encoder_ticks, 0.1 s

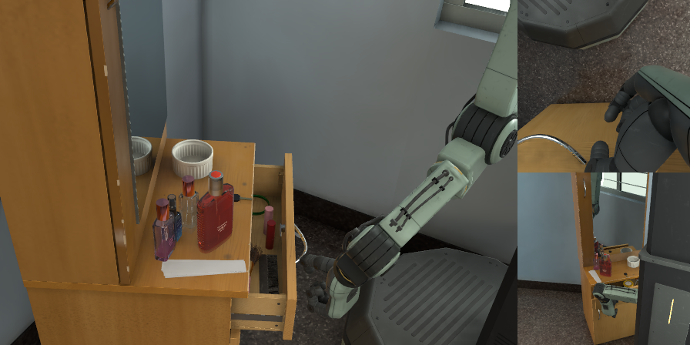R joints -92 6 75 -26 -86 -90, 216 380 28, 89 1 -46, -46 -12 -88, 18, tips 22 30 129, 23 82 130, 8 52 90, -13 49 80. Torso joints 488. Camera -312 1089 967, 55 -57 -61, -69 -72 5
1004,2118,2900,1756,1066,1021,18,22,30,129,23,82,130,8,52,90,-13,49,80,488

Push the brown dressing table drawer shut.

1004,2116,2911,1756,1059,1017,18,22,30,128,23,82,131,8,53,90,-13,49,80,481
